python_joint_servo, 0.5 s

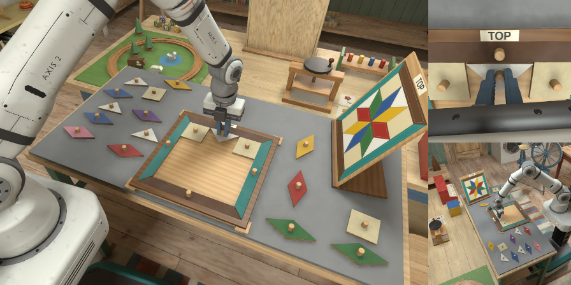R joints 29 47 101 -1 32 -28, 536 -269 45, -1 0 -100, -1 -100 0, 12. Torso joints 542. Camera -98 -437 680, 66 21 -72, 30 -95 1
arm.servo_j([0.512, 0.819, 1.761, -0.009, 0.566, -0.495])
arm.gripper.move(0.012)
torso.move(0.542)

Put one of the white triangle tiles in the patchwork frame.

arm.servo_j([0.512, 0.825, 1.754, -0.009, 0.566, -0.496])
arm.gripper.move(0.027)
